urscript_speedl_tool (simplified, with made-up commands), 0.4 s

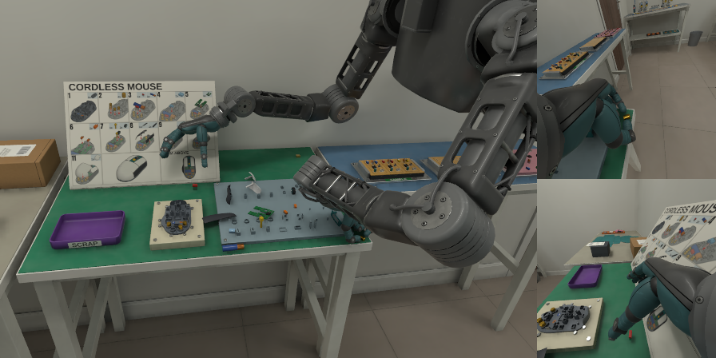R -207 489 940, -21 79 -57, -98 -14 16, 96, tips 15 -12 123, 21 106 124, 4 106 125, -13 107 122. L 260 598 749, 24 92 -30, -78 0 -63, 8, tips 17 -30 106, 18 -64 108, 6 -43 74, -10 -40 66. Base. Camera 587, 2 50 87, 100 -5 0

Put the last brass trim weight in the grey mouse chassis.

right: speedl(in_tool([0.000, 0.000, 0.000, 0.00, 0.00, 0.00]), a=5)
right: rq_move(0)
right: set_thumb([0.000, 0.000, 0.000])
right: set_index([0.000, 0.000, 0.000])
right: set_middle([0.000, 0.000, 0.000])
right: set_ring([0.000, 0.000, 0.000])
left: speedl(in_tool([-0.007, -0.001, 0.012, 0.00, 0.00, 0.00]), a=5)
left: rq_move(233)
left: set_thumb([0.000, 0.000, 0.000])
left: set_index([0.000, 0.000, 0.000])
left: set_middle([0.000, 0.000, 0.000])
left: set_ring([0.000, 0.000, 0.000])
set_base([0.000, 0.000, 0.000])
